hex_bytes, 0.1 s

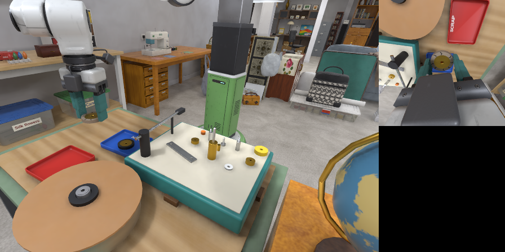R -254 235 487, 1 100 0, -97 0 24, 54. Base. Camera 1208, 2 47 88, 100 -4 0

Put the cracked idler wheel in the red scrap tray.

88C8F585B7F67F5847881800800800
